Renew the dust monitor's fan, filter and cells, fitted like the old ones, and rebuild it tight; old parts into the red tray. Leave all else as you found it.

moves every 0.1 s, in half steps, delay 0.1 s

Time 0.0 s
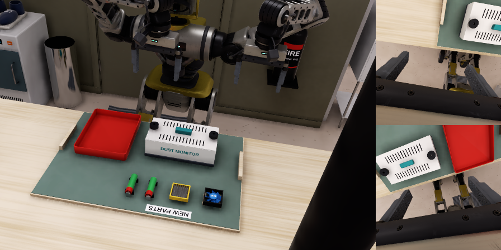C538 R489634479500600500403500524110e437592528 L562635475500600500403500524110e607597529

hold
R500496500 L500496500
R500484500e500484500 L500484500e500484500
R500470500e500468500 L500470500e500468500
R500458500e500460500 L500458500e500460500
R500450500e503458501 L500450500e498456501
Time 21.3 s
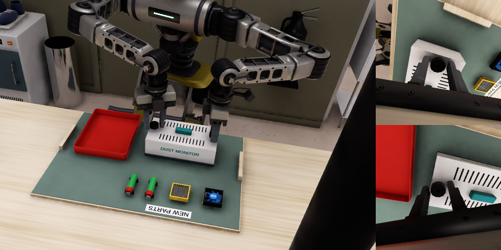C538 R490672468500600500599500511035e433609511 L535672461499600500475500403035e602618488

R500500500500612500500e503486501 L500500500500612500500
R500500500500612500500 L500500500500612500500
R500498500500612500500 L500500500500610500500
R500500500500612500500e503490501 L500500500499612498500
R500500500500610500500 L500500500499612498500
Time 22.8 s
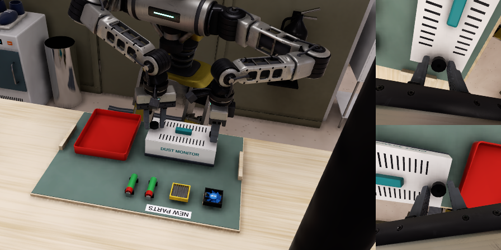C538 R490672468500600500400500496035e435601512 L535672461499600500531500595035e602618489

R500500500500612500500 L500500500499612498500
R500500500500612500500e509480505 L500500500499612498500
R500500500499612498500 L500500500500612500500e499492498
R500500500500594500479 L500500500500594500479
R500500500500550500500 L500500500498550501500
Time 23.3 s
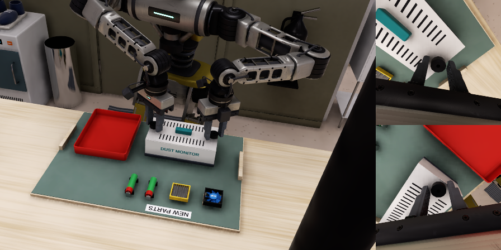C538 R490672468500600500448500585035e438596513 L535672461500600500598500520030e602617488

hold
L501500502500502500500
R500500500500482500500 L501500502500482500500
R500498500500438500500 L501500502500438500500
R500498500500402500500e492514497 L501500502500402500500
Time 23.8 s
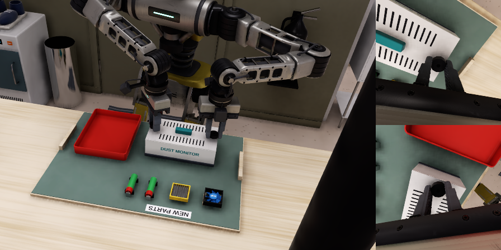C538 R490672468500600500449500586025e437597513 L535672461500600500598501518025e602617488

R500498500500390500500 L501500502501390502500
R500498500500388500500e495512498 L500500500501388502500
R500498500500388500500 L500500500501388502500
R502498499500388500500 L500500500501388502500
R502498499500388500500e495514498 L500500500501388502500
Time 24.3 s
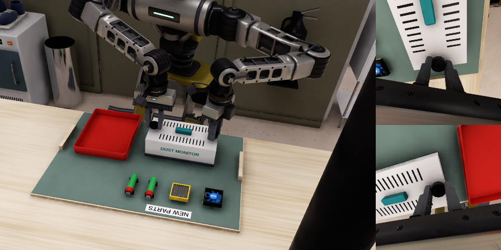C538 R490672468500600500400500498025e435602512 L535672461500600500533500594025e602618488

R502498499500388500500 L500500500501388502500
R502498499500388500500e497508499 L500500500501388502500e501494502
R502498499500388500500 L500500500501388502500
R502498499500388500500 L499500498501388502500
R502498499500388500500e499510498 L499500498501388502500
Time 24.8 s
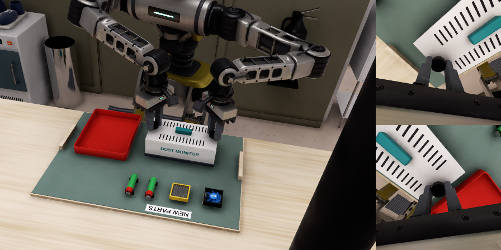C538 R490672468500600500454500411025e434605512 L535672461500600500433500574025e602618488

R503498501500388500500 L499500498499388503500
R503498501500388500500e498502501 L501500497499388503500
R503498501500388500500 L501500497501388502500
R503498501500388500500 L501500497501388502500
R503498501500388500500e499508498 L501500497499388503500e505494502
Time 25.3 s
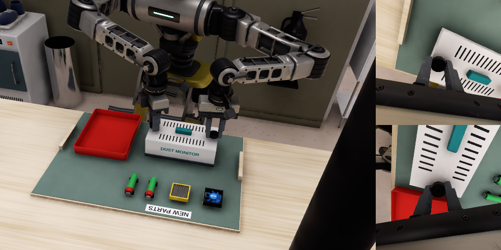C538 R490672468500600500555500417025e433608511 L535672461500600500403500477025e602619488

R503498501500388500500 L501500497499386503500
R501498502500388500500 L502500499499386503500
R501498502500388500500e498500501 L502500499499388503500
R501498502500388500500 L502500499498388501500
R501498502500406500500 L502500499500406500500e503496501
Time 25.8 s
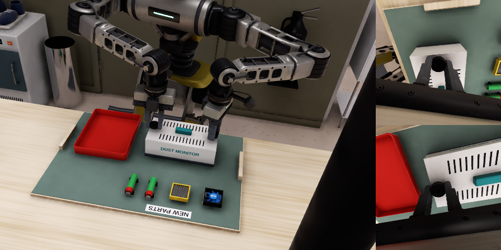C538 R490672468500600500600500509025e433609511 L535672461500600500474500403025e602619488

R501498502500450500500 L502500499500450500500
R501498502500484500500
L502500499498498501500
hold
hold
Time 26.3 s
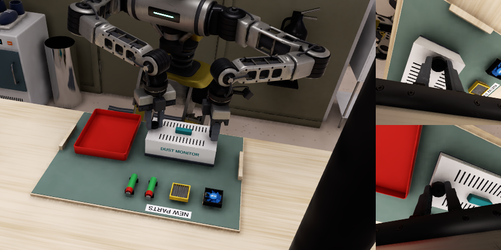C538 R490672468501600500591499542025e433610511 L535672461500600500507500400025e602618488

R501498502501502502510 L502500499500500500510
hold
hold
hold
R499502498498518501500 L500500500500520500500
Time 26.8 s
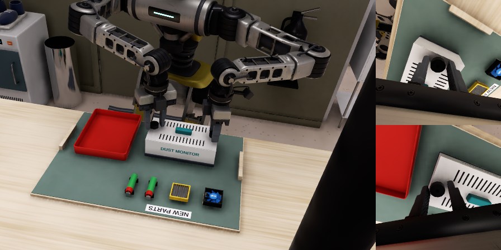C538 R490672468500600500591500541035e433609511 L535672461500600500507500400035e602618488

R499502498498564501500 L500500500500564500500
R500500500500602500500e502496499 L500500500498600501500
R500500500500614500500 L500500500498614501500
R500500500500614500500e501490502 L500500500499616498500
R500500500499616498500 L500500500499616498500
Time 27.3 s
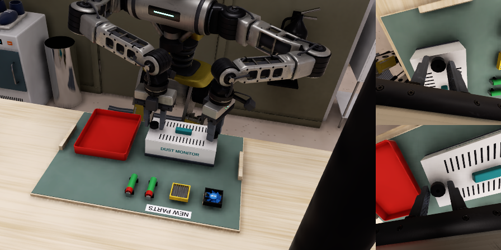C538 R490672468500600500590500456035e433608511 L535672461500600500428500431035e602618488

R500498500499616498500e500492500 L500498500500616500500
R498500501500616500500 L500500500500616500500
R500500500500616500500e504490500 L500500500499616498500
R500500500500616500500 L500500500499616498500
R500500500500616500500e506488499 L500500500500616500500e501494497
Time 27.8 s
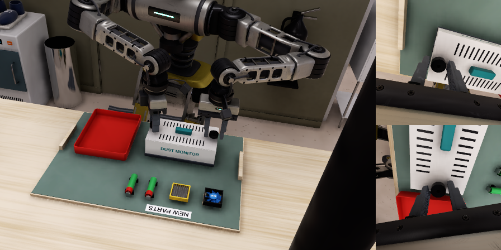C538 R490672468500600500501500400035e434606512 L535672461500600500406500534035e602618488

R500500500500614500500 L500500500500614500500
R500500500500614500500e505484502 L500500500498614501500
R500500500502616499500 L500500500499616498500
R500498500499616498500 L500500500499616498500
R500500500500616500500e504486503 L500500500500616500500
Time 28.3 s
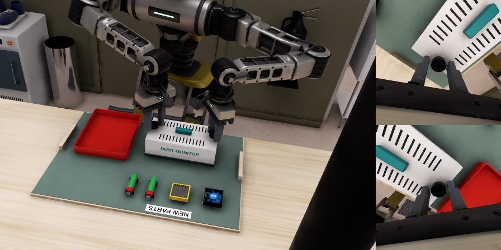C538 R490672468500600500411500454035e434603512 L535672461500600500488500599035e602618488

R500500500500616500500 L500500500500616500500
R503500501500616500500e506482504 L500500500497616499500
R500500500500616500500 L500500500497616499500
R500500500500614500500 L500500500500616500500
R500500500499614498500e506482504 L500500500500614500500e500494500
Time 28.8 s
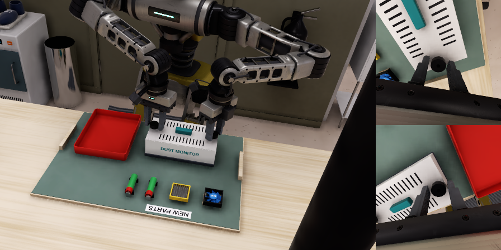C538 R490672468500600500419500559035e437599512 L535672461499600500584501555035e602618488

R500500500499616498500 L500500500499614498500
R500498500500616500500 L500498500499616498500
R500500500500616500500e512482503 L500500500500616500500
R500500500500604500500 L500500500500604500500
R500500500500576500500 L500500500500578500500
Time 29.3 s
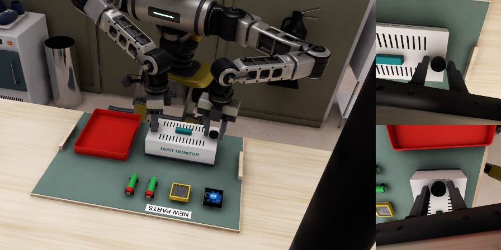C538 R490672468500600500514500599035e439594513 L535672461500600500588500453035e602618488

R500500500500556500500e508488503 L500500500500556500500
R500500500500548500500 L500500500500546500500
R501500502500544500500e516480506 L500500500498546501500
R500500500500536500479e535462512 L500500500498538501479
R500500500500520500500 L500500500500520500500
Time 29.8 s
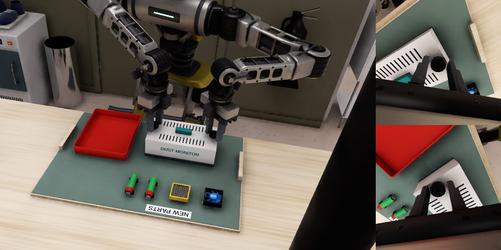C538 R490672468500600500556500583033e444588515 L535672461499600500558500418030e602618489

hold
L502500499
hold
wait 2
R501500502500450500500 L502500499500450500500
R500498500500402500500 L502500499500400500500
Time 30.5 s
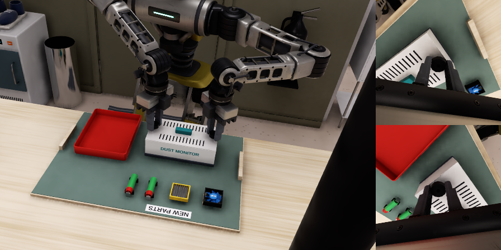C538 R490672468500600500545500589026e444588515 L535672461499600500567500426026e602618488

R500498500500386500500 L502500499500384500500
R500498500500384500500 L502500499501384502500e503494501
R500498500500384500500 L502500499501382502500
R500498500500384500500 L502498499501382502500
R500498500500386500500e489516496 L502498499501382502500
